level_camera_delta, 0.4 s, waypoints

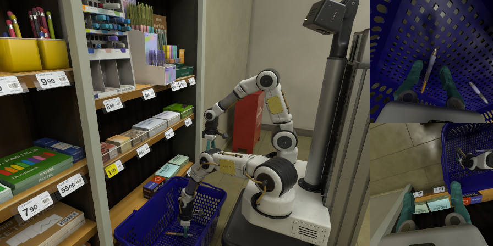R 137 512 1093, 0 100 0, -45 0 -89, 72. L 6 905 928, 1 100 0, -12 0 -99, 34. Camera 942, 0 32 95, 100 0 0

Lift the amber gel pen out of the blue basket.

R500500500500500500500 L499518500500500500500
